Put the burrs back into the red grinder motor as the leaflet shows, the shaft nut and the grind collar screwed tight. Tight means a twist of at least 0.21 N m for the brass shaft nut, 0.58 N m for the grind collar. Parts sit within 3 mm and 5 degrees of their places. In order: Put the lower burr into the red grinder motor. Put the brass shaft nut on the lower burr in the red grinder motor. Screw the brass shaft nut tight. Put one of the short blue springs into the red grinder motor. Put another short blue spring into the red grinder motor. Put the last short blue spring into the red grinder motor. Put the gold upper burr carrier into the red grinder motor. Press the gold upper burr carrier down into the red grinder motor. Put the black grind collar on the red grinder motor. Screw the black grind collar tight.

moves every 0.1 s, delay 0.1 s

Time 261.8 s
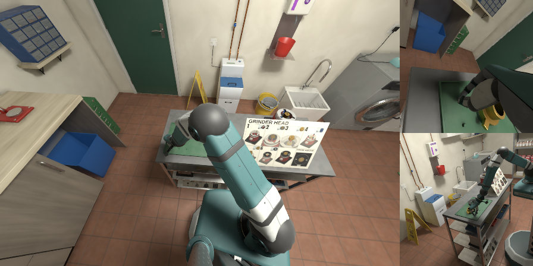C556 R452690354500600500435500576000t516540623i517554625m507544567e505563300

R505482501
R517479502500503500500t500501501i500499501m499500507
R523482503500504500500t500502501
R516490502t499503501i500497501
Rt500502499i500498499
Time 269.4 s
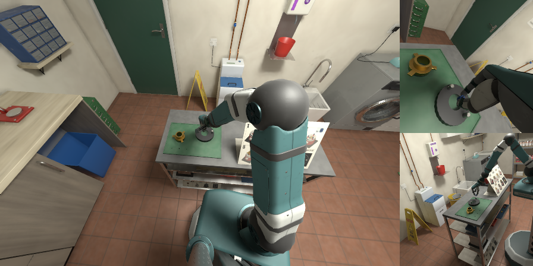C556 R506665373500600500471500596001t515534625i516557626m506544565e535544293

R554486522500511499500
R554486521500512500500
R555488519500512500500
R556489518501511499500
R556490516501511499500
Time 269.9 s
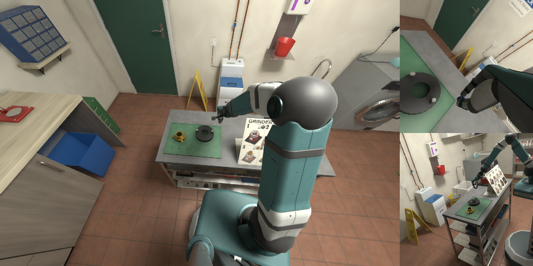C556 R532657384499600499491501600001t515534625i516557626m506544565e545542294

R556491515500511500500
R557492513500511500500
R558493511500511499500
R559493508500511499500
R559494505500511499500
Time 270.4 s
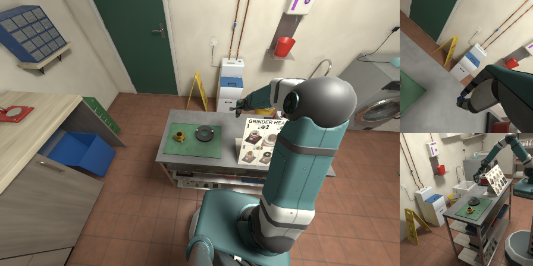C556 R560653391500600500511500599001t515534625i516557626m506544565e554543295

R559496503500511499500
R559497502500510499500
R559497500500510499500
R559498498501510500500
R558499496501511500500
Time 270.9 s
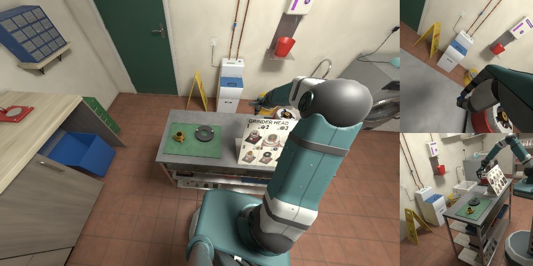C556 R589651393500600499529501596001t515534625i516557626m506544565e564546297

R559499496500510500500
R559500496500509499500
R559501496500509499500
R558501496500509500500
R558501497500509500500t503508498
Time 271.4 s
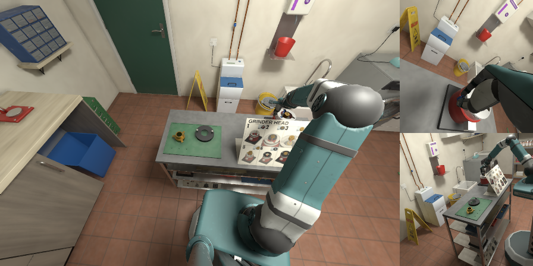C556 R618651392500600500545500589001t515534625i516557626m506544565e575550298

R557503499501508499500
R556505500501508499500
R548507501500506500500
R535510501500504500500
R520509501500502499500
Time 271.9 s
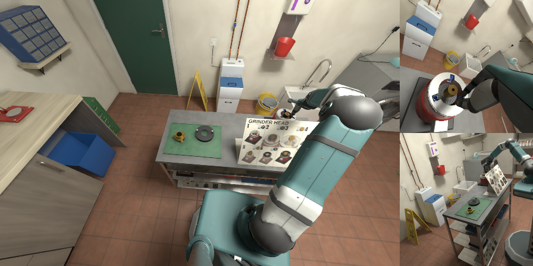C556 R645653392499600500557501582001t516534625i516557626m506544565e587560302

R508505500501501499500t501507498i501494498
Rt500505498i500496498m500500501
Rm500500502
Rt501506498
R501502500i501495499m500500502
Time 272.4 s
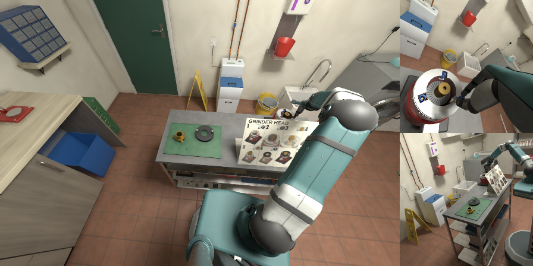C556 R650655392500600500559500581001t515534624i516557626m506544566e590563303

R501506501
R501509501
R501510500
R500507500
hold
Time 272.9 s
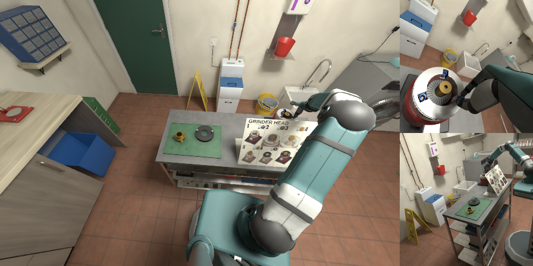C556 R651658393500600500559500581001t515535624i516558626m506544568e590565304

R500501500
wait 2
Rt500502499i500497499
Rt499500500i499500500
Rt500498500i500502500
Rt501496500i500505500
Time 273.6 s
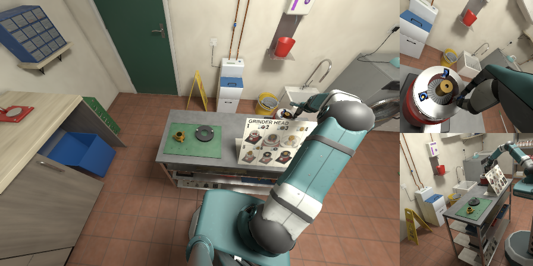C556 R651659393500600500559500581002t515534624i516558626m506544568e591565304

Rt501494500i500509500m500500502
Ri499509499
Rt500499500i499508499m500500502
Ri499505499m500500502
Rt500502500m500499505
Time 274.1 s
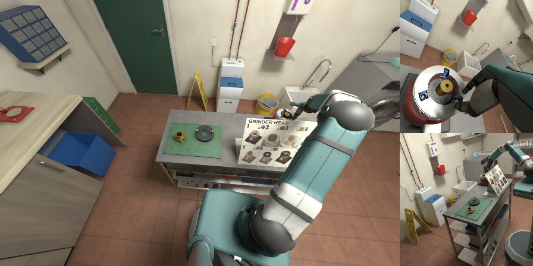C556 R651659392500600500559500581012t515528624i516566625m506544570e591565304

Rt500506499i500495500m500499503
Rt500507498i501492499m500500498
Rt500506499m500500497
Rm500500497
R499494500t500499500i500501500
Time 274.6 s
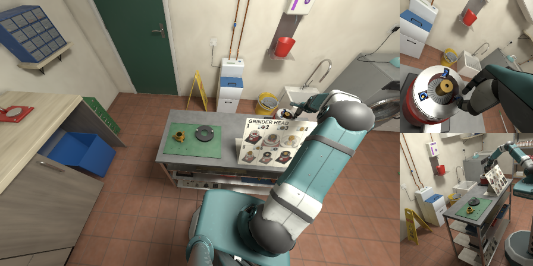C556 R651659392500600500559500581003t516535623i516562624m506544571e591565304

R497485500t500489501i499510501m500500501
R487479500500498500500t500479502i499519502m500499503
R470479499500496500500t499478501i499519501m500499503
R455484500500494500500t500485500m500500502
R447491500500493500500m500501502
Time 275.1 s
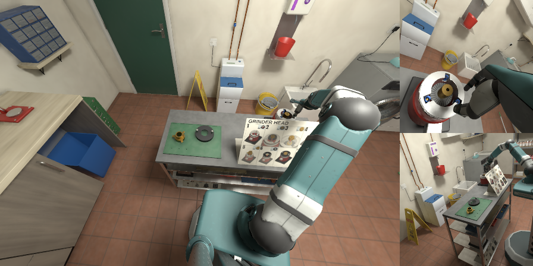C556 R645652392500600500557500582027t515518625i515578626m506543572e586560302

R443497501499492500500t500497500
R442500501499491501500
R441502502499491501500
R441502502500491500500
R441503501500490500500
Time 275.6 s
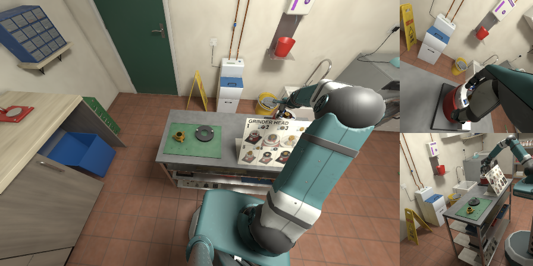C556 R617650392500600500545500590038t515510624i515583625m506544574e574550298

R440502501500490500500
R440502501500490501500
R440503500499490501500
R440503500499490501500
R440503499500489500500
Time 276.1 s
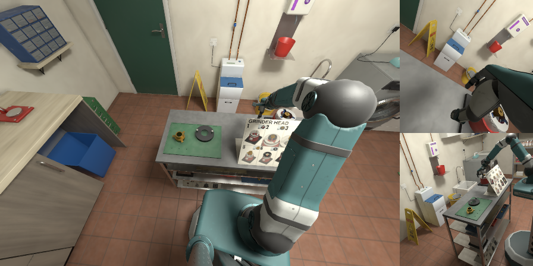C556 R588651392500600500528500596038t515510624i515583625m506544574e564545296

R440504498500489500500
R440505497500489500500
R440506496500489501500
R441507496500489501500
R441509495500489500500
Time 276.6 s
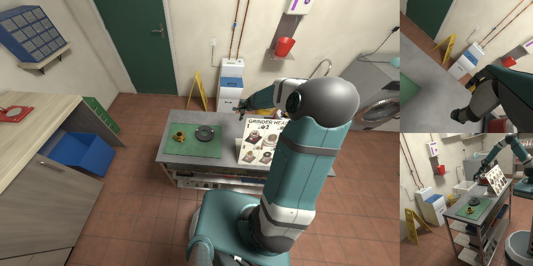C556 R559654391500600500509500600038t515510624i515583625m506544574e554543295

R441510494500488500500
R441511493500488500500
R441513491499489501500
R442514490500489501500
R442515490500489501500
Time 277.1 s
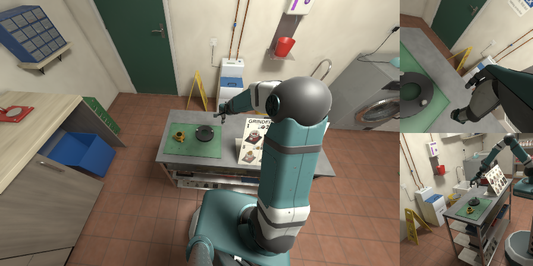C556 R530659387501600500488500599038t515510624i515583625m506544574e544545297

R443516489500489500500
R443516489500489500500
R444516488500489500500
R444516487500489501500
R444515487500489501500
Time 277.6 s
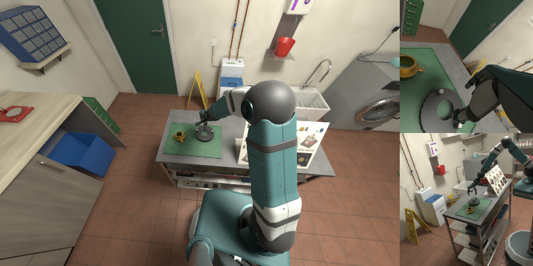C556 R502667382501600500469500595038t515510624i515583625m506544574e533549300

R443514487500489501500
R444514487500489500500
R444512488500490500500
R452511490500492501500
R465512493500494501500
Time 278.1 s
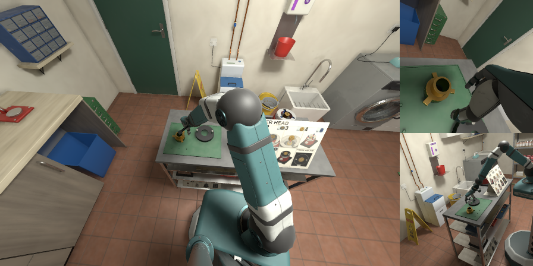C556 R475675376501600500451501587038t515510624i515583625m506544574e520555302

R479510496
R490505498
R497500499501499501500
hold
R500500499500500500500
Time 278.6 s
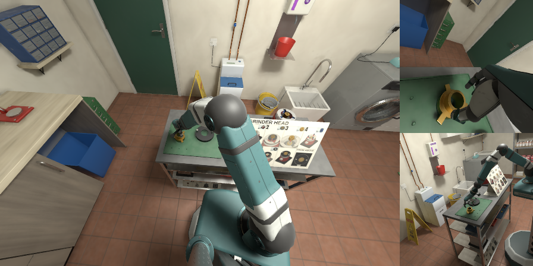C556 R464678374500600500446500584038t515510624i515583625m506544574e514559303

hold
R500501500
R500506500
R500512500
R500514500
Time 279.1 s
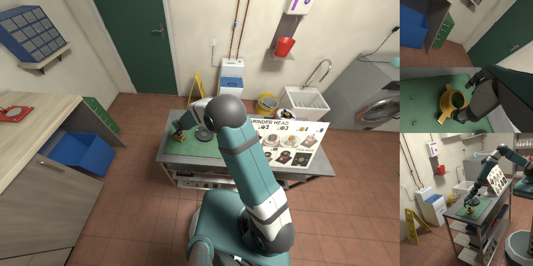C556 R464679374500600500446500584038t515510624i515583625m506544574e514560303

R500512500
R501510500
R501509500
R500506500
R500502500
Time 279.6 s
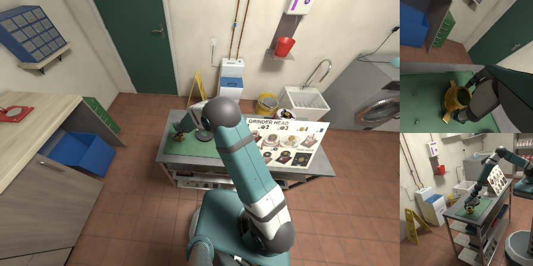C556 R464685374500600500446500584038t515510624i515583625m506544574e513563306

hold
hold
Rt500505500i500495500
hold
Rt500505500i500495500
Rt500504500i500495500
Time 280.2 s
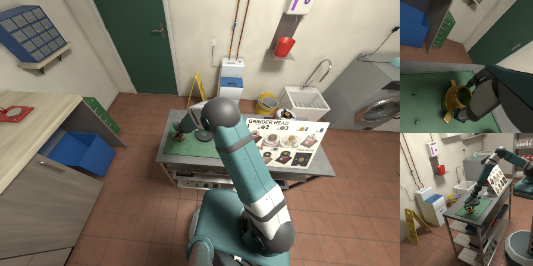C556 R464686374500600500446500584033t515513624i515579625m506544574e512564306

Rt500503500i500499500
Rt500504500
Ri501495500
Rt501511498i502486498m500500497
Rt501518496i502479496
Rt502520496i502479495m500500497
Rt502521496i502478495m500500497
Rm500500497
Rm500500497
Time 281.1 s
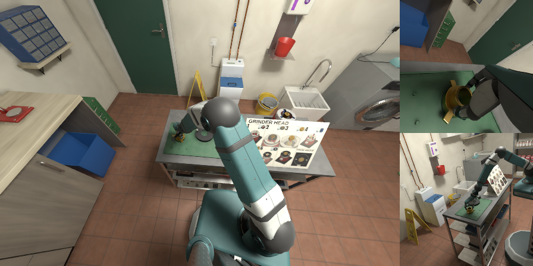C556 R464686374500600500446500584027t515518624i515576625m506544570e512564306

Rm500500497
hold
R501495500m500500497
R501488500
R507478501500501500500
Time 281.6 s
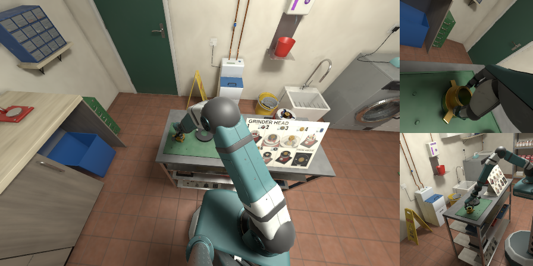C556 R464686374500600500446500584027t515518624i515576625m506544566e513564306

R517470501500503500500m500501498
R530466501500505500500
R540465502500507500500
R546468504500508500500
R550472506500509500500
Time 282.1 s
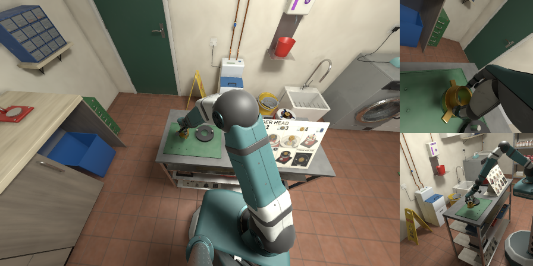C556 R475672374500600500452500588027t516517624i515575625m506545563e521553300

R553476508500510500500
R555479510500511500500
R556483511500511500500
R556486512500511499500
R557488513500511499500
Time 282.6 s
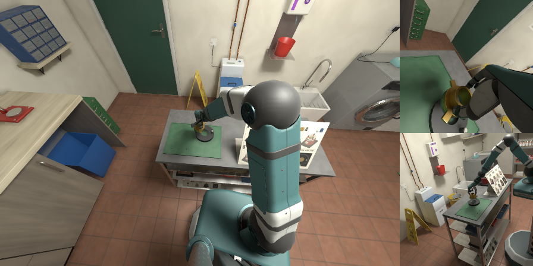C556 R501661378499600500468499595027t516517624i515575625m506545563e533545295

R557489513500512499500
R558489513500512500500
R558489512500512500500
R558489511500511499500
R558489510500511499500
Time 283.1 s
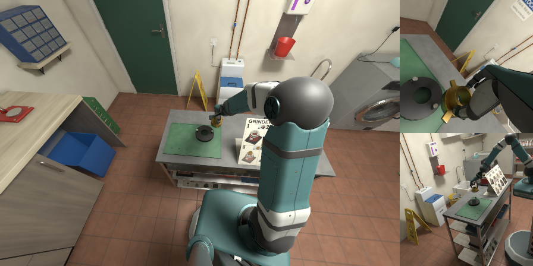C556 R528656385499600500488500599027t516517624i515575625m506545563e544542293

R559489510500511500500
R559489510500512500500
R558490509500511500500
R558490508500511499500
R558489507500511499500
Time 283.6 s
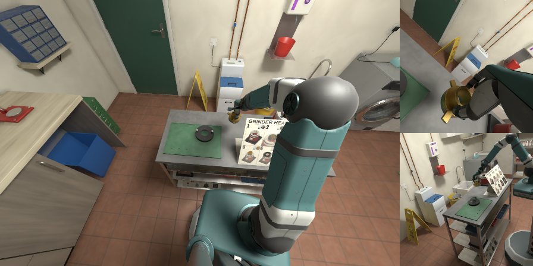C556 R557652390499600500508500600027t516517624i515575625m506545563e553542293

R559489506501511499500
R559490506500510499500
R558491505500510499500
R558491505500510500500
R558492504501510500500
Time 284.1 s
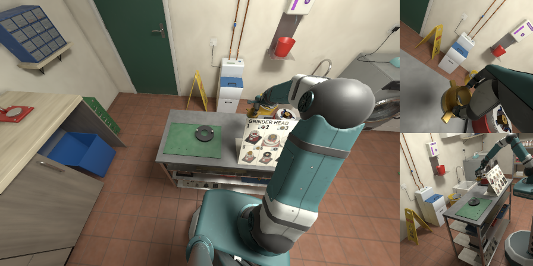C556 R585648394500600500527501596027t516517624i515575625m506545563e562544295

R559493504501509499500
R559494503500509499500
R558495503500509500500
R558495503500509500500
R557497504500508499500
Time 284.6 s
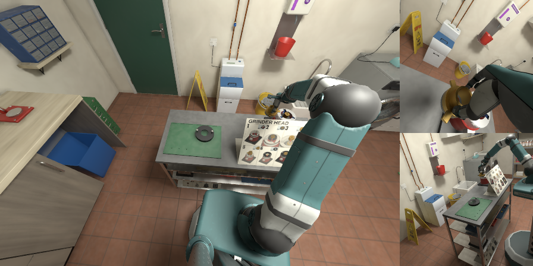C556 R614645396500600500542501591027t516517624i515575625m506545563e573550298

R556498504501507499500t500522495
R548502503501506499500
R536505502501505500500
R521506501500503500500
hold
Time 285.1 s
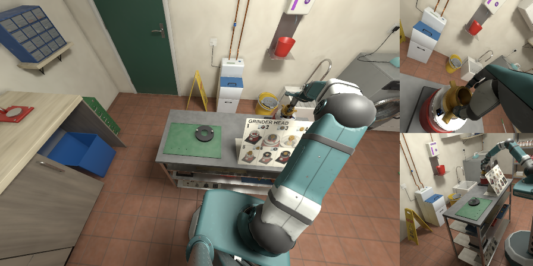C556 R639646399500600500553501585027t515518624i515575625m506545563e584559303

R502499499
hold
hold
hold
hold
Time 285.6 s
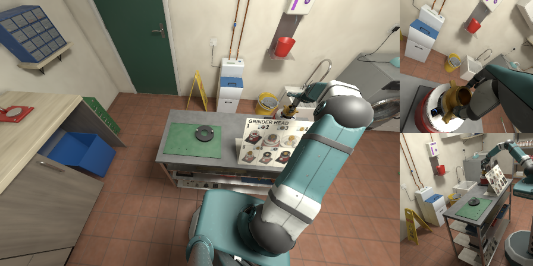C556 R641648399500600500554500584027t515518624i515575625m506545563e585561304

R499500499
R499502500
R499504500
R500503500
R500503499
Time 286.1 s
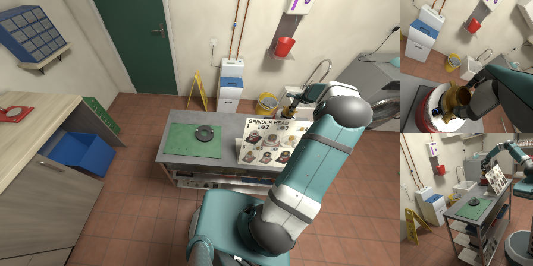C556 R641649399500600500554500584027t515518624i515575625m506545563e585561304

R500503499
R500504500
R500504500
R499504500
R499504499
